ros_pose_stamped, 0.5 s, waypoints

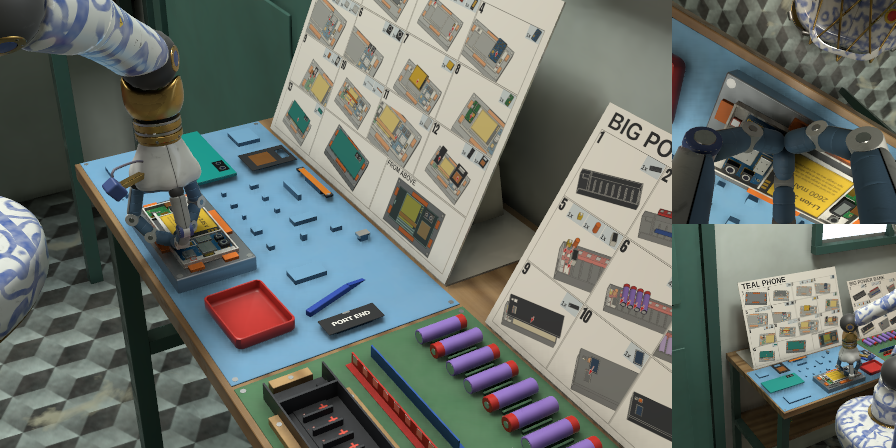R 341 -146 31, -3 -12 -99, 25 96 -13, 2, tips 0 -8 133, 8 4 133, -8 4 133. Base. Camera -206 -1054 717, 57 62 -53, 73 -68 0
pose: {position: {x: 0.3414, y: -0.1459, z: 0.0310}, orientation: {x: -0.126, y: -0.990, z: 0.063, w: 0.008}}
gripper: {position: 0.0017}
thumb: {thumb_x: 0.0000, thumb_y: -0.0085, thumb_z: 0.1330}
index: {index_x: 0.0080, index_y: 0.0045, index_z: 0.1329}
middle: {middle_x: -0.0077, middle_y: 0.0044, middle_z: 0.1331}
base: {forward: 0.0000, left: 0.0000, turn_left: 0.000}

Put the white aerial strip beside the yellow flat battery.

pose: {position: {x: 0.3414, y: -0.1460, z: 0.0304}, orientation: {x: -0.126, y: -0.990, z: 0.063, w: 0.008}}
gripper: {position: 0.0053}
thumb: {thumb_x: 0.0000, thumb_y: -0.0110, thumb_z: 0.1330}
index: {index_x: 0.0090, index_y: 0.0050, index_z: 0.1329}
middle: {middle_x: -0.0087, middle_y: 0.0049, middle_z: 0.1331}
